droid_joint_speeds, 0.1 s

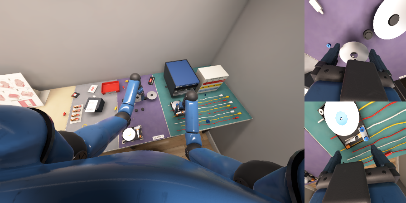R joints -5 10 100 0 -110 0, 491 -181 73, 0 1 -100, 8 -100 -1, 94. L joints -1 29 71 0 -99 -31, 608 205 64, 1 1 -100, -54 -84 -1, 93. Torso joints 730. Base. Camera 100 10 821, 52 7 -85, 14 -99 0

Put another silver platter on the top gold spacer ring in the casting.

[0.00, 0.01, -0.01, 0.00, 0.00, 0.00, 0.00, -0.01, -0.64, 1.05, 0.00, -0.40, -0.07, 0.11, 0.000, 0.000, 0.000, 0.00]
